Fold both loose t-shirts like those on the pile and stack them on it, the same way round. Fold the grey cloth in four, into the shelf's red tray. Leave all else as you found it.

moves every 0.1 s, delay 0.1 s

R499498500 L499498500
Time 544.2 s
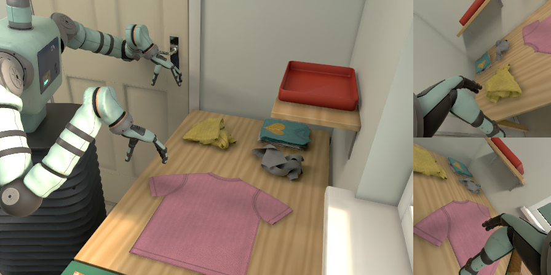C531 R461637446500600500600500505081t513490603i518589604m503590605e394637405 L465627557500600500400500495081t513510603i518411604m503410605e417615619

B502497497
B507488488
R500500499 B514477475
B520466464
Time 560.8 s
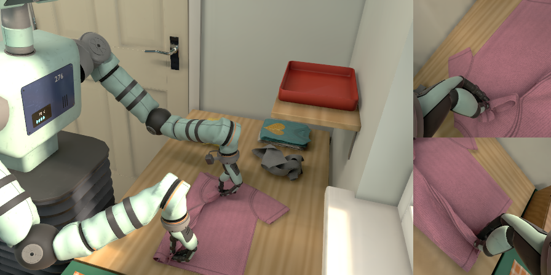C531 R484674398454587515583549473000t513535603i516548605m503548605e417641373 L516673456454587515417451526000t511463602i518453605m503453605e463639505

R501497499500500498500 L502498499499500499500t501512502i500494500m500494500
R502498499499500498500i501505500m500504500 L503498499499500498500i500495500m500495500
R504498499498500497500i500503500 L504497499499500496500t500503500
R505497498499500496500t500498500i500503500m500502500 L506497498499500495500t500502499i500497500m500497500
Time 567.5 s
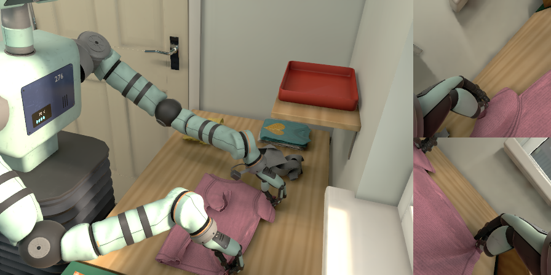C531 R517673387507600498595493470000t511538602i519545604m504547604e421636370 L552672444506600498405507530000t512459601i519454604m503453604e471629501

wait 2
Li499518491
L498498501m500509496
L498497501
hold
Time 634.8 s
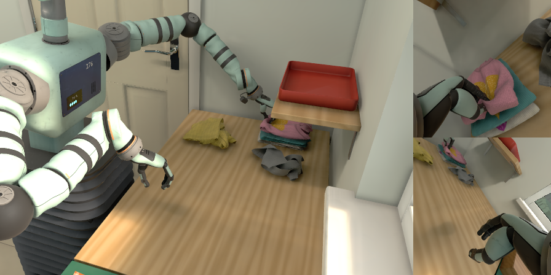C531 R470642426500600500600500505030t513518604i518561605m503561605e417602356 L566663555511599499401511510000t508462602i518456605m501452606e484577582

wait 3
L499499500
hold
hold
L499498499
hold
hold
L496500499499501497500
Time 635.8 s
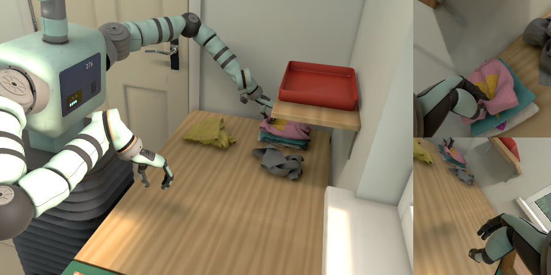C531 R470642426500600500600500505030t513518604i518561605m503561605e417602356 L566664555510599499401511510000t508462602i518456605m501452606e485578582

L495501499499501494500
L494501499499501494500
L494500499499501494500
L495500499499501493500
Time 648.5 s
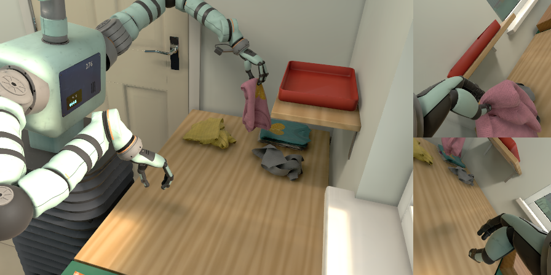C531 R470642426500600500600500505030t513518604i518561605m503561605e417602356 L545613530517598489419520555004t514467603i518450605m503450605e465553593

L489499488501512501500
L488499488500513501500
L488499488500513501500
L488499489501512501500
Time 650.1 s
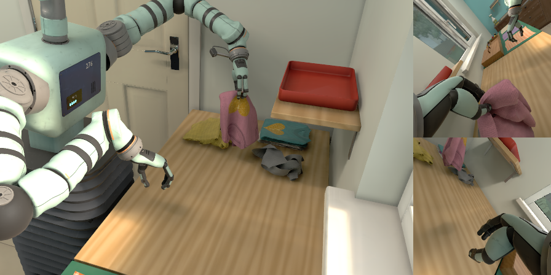C531 R470642426500600500600500505030t513518604i518561605m503561605e417602356 L529617509503599488480513597004t514467603i518451605m503450605e475558587

L494505489501513500500
L495504489501513500500
L495505490501513500500e513513490
L495505490501513500500e512515491
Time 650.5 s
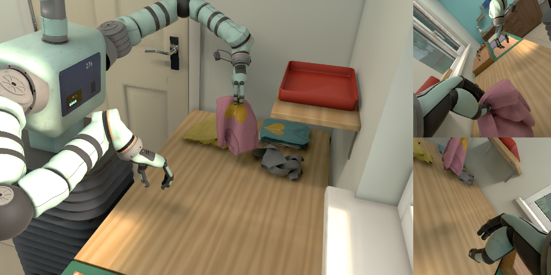C531 R470642426500600500600500505030t513518604i518561605m503561605e417602356 L527619505500599489499511599004t514467603i518451605m503450605e480560583

L495505490501512500500e513514489
L495504490501512500500e512514489
L494504489501513499500e511515488
L495504490501512500500e511515488
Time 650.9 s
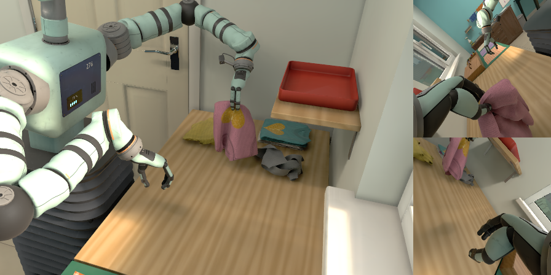C531 R470642426500600500600500505030t513518604i518561605m503561605e418602356 L526622500498600491519510598004t515467603i518450605m503450605e485566579

L496501494500507500500
hold
Lt500490496
L499499501
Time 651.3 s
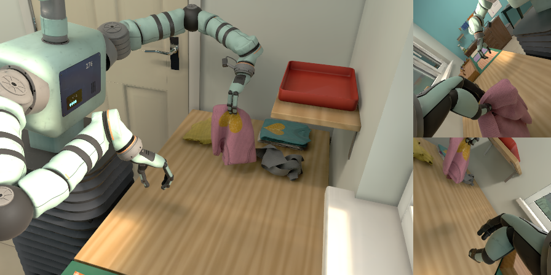C531 R470642426500600500600500505030t513518604i518561605m503561605e417602356 L524624497497600491530509595004t515467603i518450605m503450605e488570576

hold
hold
L499498500
hold
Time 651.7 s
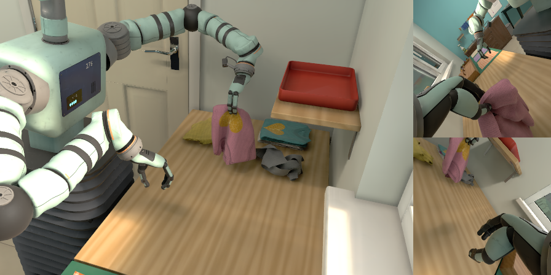C531 R470642426500600500600500505030t513518604i518561605m503561605e417602356 L524624497497600491530509595003t515467603i518450605m503450605e488570576

hold
hold
hold
hold
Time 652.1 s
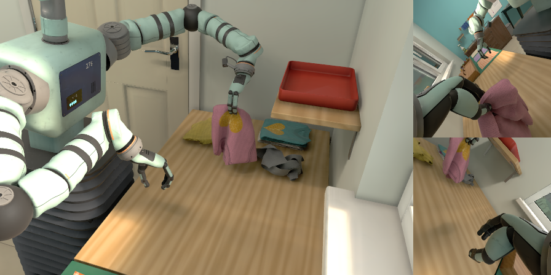C531 R470642426500600500600500505030t513518604i518561605m503561605e417602356 L524624497497600491530509595003t515467603i518450605m503450605e488570576

hold
hold
hold
hold
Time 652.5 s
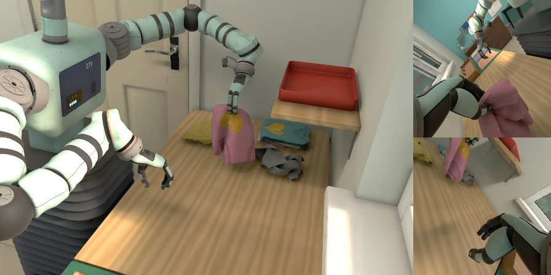C531 R470642426500600500600500505030t513518604i518561605m503561605e417602356 L524624497497600491530509595003t515467603i518450605m503450605e488570576

hold
L498508497503500499500
L497518495505500498500
L497521494505500498500
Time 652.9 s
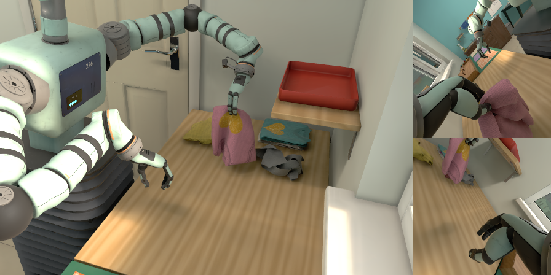C531 R470642426500600500600500505030t513518604i518561605m503561605e417602356 L524625497498600493530507595003t515467603i518450605m503450605e488570575

L496520493505500498500
L495517489506500498500
L493514484507500498500
L493513481507500497500
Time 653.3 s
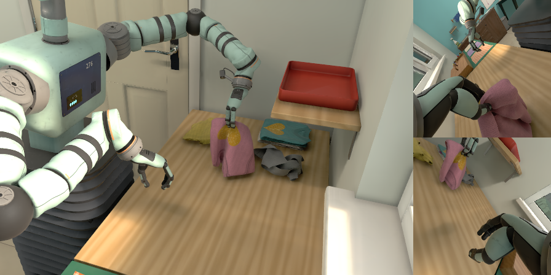C531 R470642426500600500600500505030t513518604i518561605m503561605e417602356 L523635493500600502530498595003t515467603i518450605m503450605e491573571

L493512481507500497500
L493512482507500497500
L493513482507500497500e509498474
L493513482506500498500
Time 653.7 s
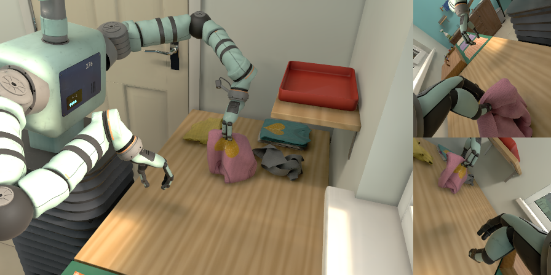C531 R470642426500600500600500505030t513518604i518561605m503561605e417602356 L521642485504599513530486594003t515467603i518451605m503451604e495573562

L492513481505500498500
L492514481505500498500
L492514481505500498500
L493513481505500498500
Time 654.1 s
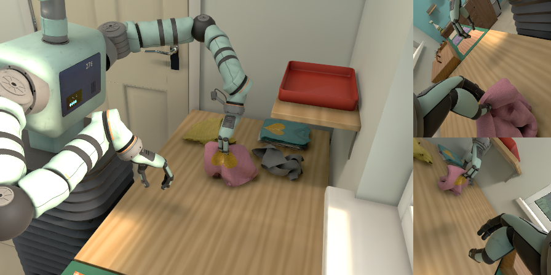C531 R470642426500600500600500505030t513518604i518561605m503561605e417602356 L518649477507597522530477593003t515467603i518451605m503451604e498573551

L493513481505500498500
L493514482505500498500
L492514482505500498500
L492512482504500498500e500504471
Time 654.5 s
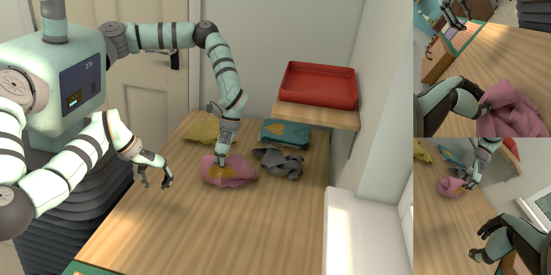C531 R470642426500600500600500505030t513518604i518561605m503561605e417602356 L516655469509595530529469590003t515467603i518451605m503451604e500576539

L493511482503500498500
L493511482502500499500
L493511482502500499500
L493511482502500499500
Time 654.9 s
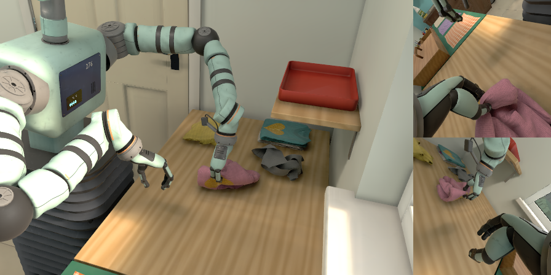C531 R470642426500600500600500505030t513518604i518561605m503561605e417602356 L513661460511593535528463589003t515467603i518451605m503451604e500578527

L492511482502500499500
L492511482502500499500
L493510482503500498500
L493510482503500498500
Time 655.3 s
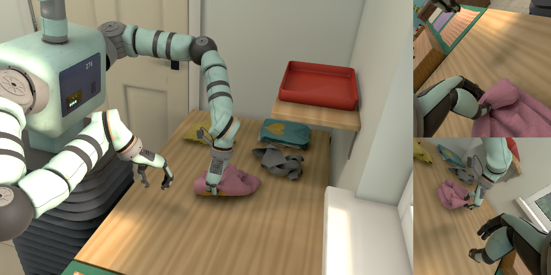C531 R470642426500600500600500505030t513518604i518561605m503561605e417602356 L510667452512591539528459587003t514467603i518451605m503451604e498583517

L493510482502500499500
L493510483502500499500
L493509484503500499500
L495504490501500499500
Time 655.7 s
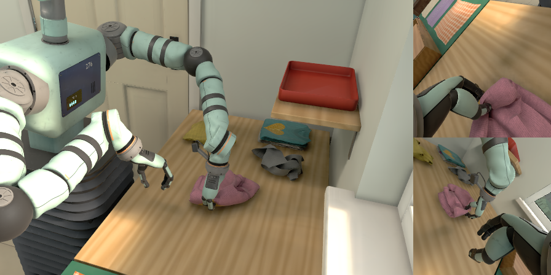C531 R470642426500600500600500505030t513518604i518561605m503561605e417602356 L507672443513589544527455585003t514467603i518451605m503451604e494588506

L498499496i499507498
L499498499498501500500t499494498i499505499m501501500
L499498500t499502500i499500500m501498500
L499498500498500500500t498509501i500496500m500495501
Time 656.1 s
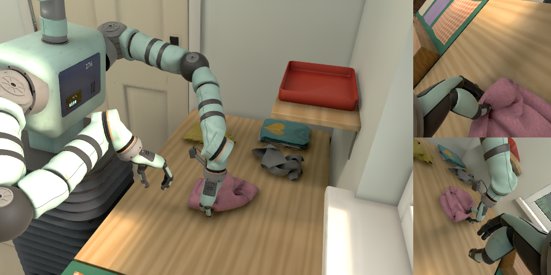C531 R470642426500600500600500505030t513518604i518561605m503561605e417602356 L506674440514589544527454585004t514467603i518450605m503451605e492590503

L498498499t499507501i500497500m500497500
L498498499499500500500t499511500i500492500m500493500
L499498499498500501500t500505500i500497500m500498500
L499498499t500507500i500493500m500493500
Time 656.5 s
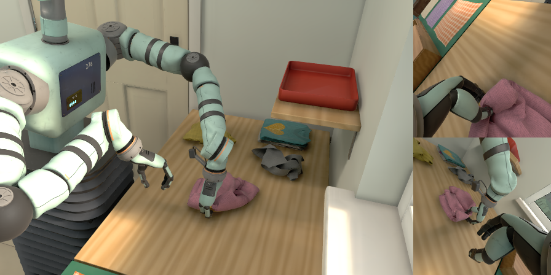C531 R470642426500600500600500505030t513518604i518561605m503561605e417602356 L506673439514590542527456585016t513475604i518446605m504446605e492590503

L498497499498500501500t500502500i500498500m500497500e500498499
L497492497495500501500t500506500i500494500m500493500e502496503
L497487494491500502500t500502500i500498500m500498500e505498510
L497485492489500504500t500507500i500494500m500494500e505499512
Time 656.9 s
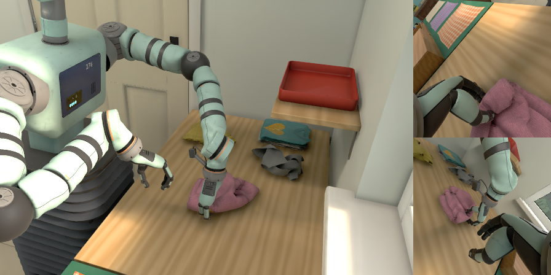C531 R470643426500600500600500505030t513518604i518561605m503561605e417602356 L505672437512592538528460587027t513480604i518441605m504440605e493589504

L497484493489500504500t500505500e505500512
L500480498490499503500
L504476503491497503500
L506474504492497502500
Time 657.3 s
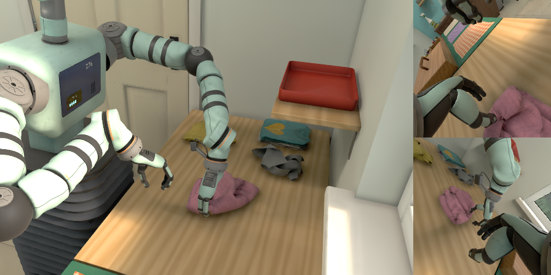C531 R470642426500600500600500505030t513518604i518561605m503561605e417602356 L505665434507597523529476593039t513486604i518435605m504435605e496587510

L507473505492497502500
L506473505492497503500
L506474505492497503500
L506474504492497502500
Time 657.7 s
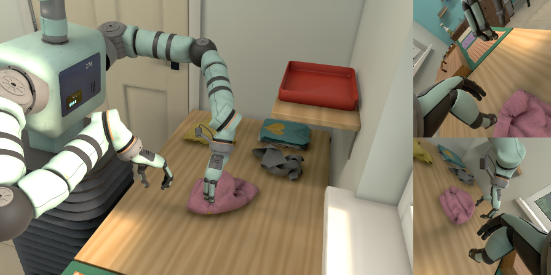C531 R470642426500600500600500505030t513518604i518561605m503561605e417602356 L508654435503599510525489596040t513487604i518435605m504434605e499583519

L505476504492498502500
L503485503
hold
L499498501
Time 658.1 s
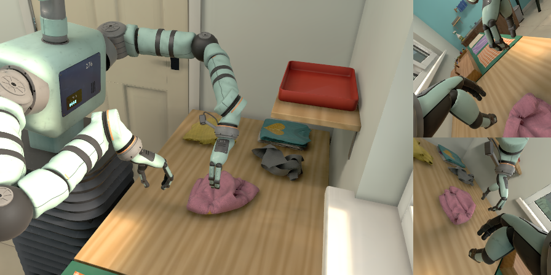C531 R470642426500600500600500505030t513518604i518561605m503561605e417602356 L510645436500600500522500598040t513487604i518435605m504434605e500581526

hold
B500499500
B498490500
B496476500
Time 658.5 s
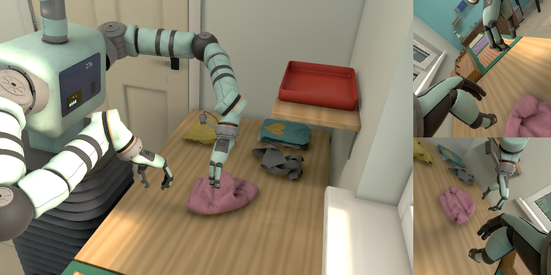C531 R470642426500600500600500505030t513518604i518561605m503561605e417602356 L510645436500600500522500598040t513487604i518435605m504434605e500581526

B494463501
B493459501
B494465500
B496479500
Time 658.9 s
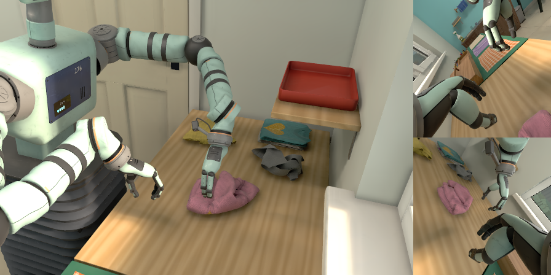C531 R463642413500600500600500505030t513518604i518561605m503561605e410602343 L504645423500600500522500598040t513487604i518435605m504434605e493581513

hold
hold
hold
hold
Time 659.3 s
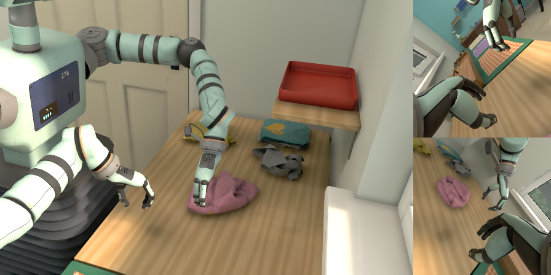C531 R461642409500600500600500505030t513518604i518561605m503561605e410602339 L501645419500600500522500598040t513487604i518435605m504434605e491582510

hold
hold
hold
hold
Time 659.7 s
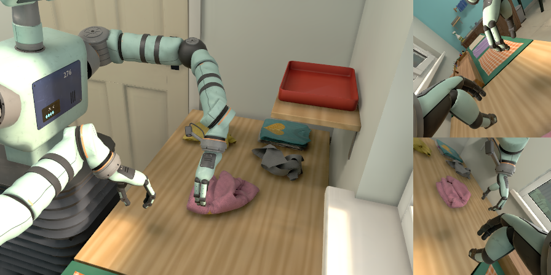C531 R461642408500600500600500505030t513518604i518561605m503561605e408602339 L501645418500600501522499598040t513487604i518435605m504434605e491581509

hold
hold
R498500495500499500500 L503500515499500500500
R497502489500498500500 L508502529497500499500
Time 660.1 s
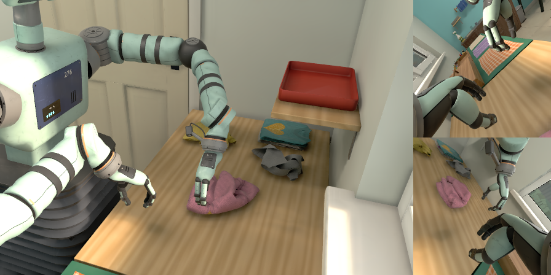C531 R461642409500600500600500505030t513518604i518561605m503561605e408602339 L501645419500600500522500598040t513487604i518435605m504434605e491581509

R497503489500498500500 L511503535497500499500
R497503490500498500500 L511503536497500500500
R498502490500498500500 L511503535497500500500
R498503489500498500500 L511503534497500499500t500499500e496505530
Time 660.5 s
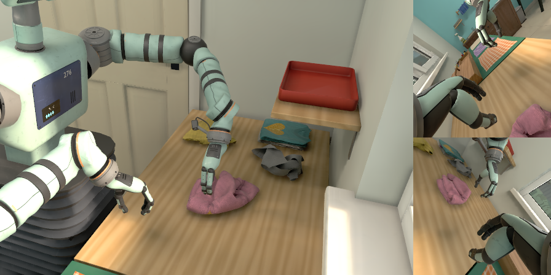C531 R460644404500600500600500508030t513518604i518561605m503561605e401600336 L506647433501600496522504598040t513487604i518435605m504434605e491584524

R498503488500498500500 L511504534497500499500i500501500m500501500
R497503488500498500500 L510503534497500500500
R497503489 L511503535497500500500
R497503489500498500500 L511504535497500499500
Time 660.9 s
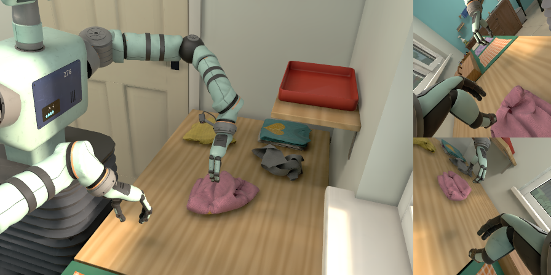C531 R460646398500600500599500511030t513518604i518561605m503561605e395598333 L511649448502600491522508597039t513486604i518435605m504435605e488587538

R496504486500497500500 L509509534497500499500
R496504483499497500500 L508515534496500500500e490513522
R495504482500496500500 L508517534495500500500
R495504482500496500500 L507517534495499500500
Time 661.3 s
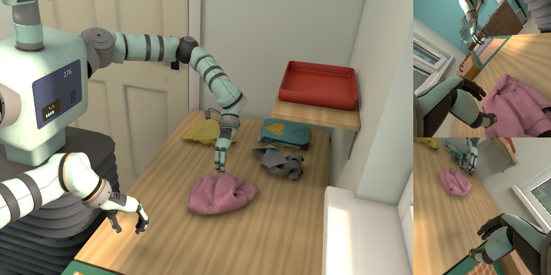C531 R458648392500600500599500515030t513518604i518561605m503561605e388594332 L516653463503599485522514597038t513486604i518435605m504435605e483592550

R495504482500497500500 L507517535496499499500
R495504483500497500500 L507518532496500499500
R495502486 L504516520
R496501488 L501514506
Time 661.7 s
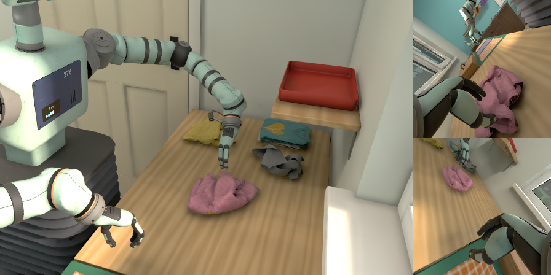C531 R457651384500600500598500521030t513518604i518561605m503561605e380588330 L519662478504597478521521596038t513486604i518435605m504435605e477599559

R496500489 L499513500
R496500489 L499513500
R496500490 L499512500
R495500491 L499512501e502506494
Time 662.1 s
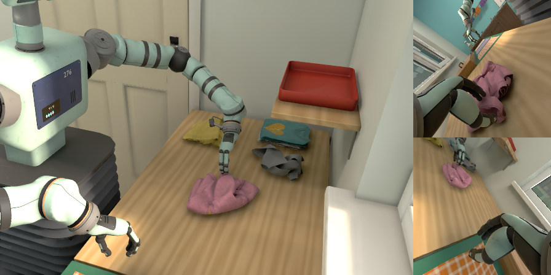C531 R455652378500600500598500521030t513518604i518561605m503561605e376585330 L519668479504597478521521595038t513486604i518435605m504435605e476604558

R495500490 L499512501
R496500490 L499511500
L499506500
L500501501
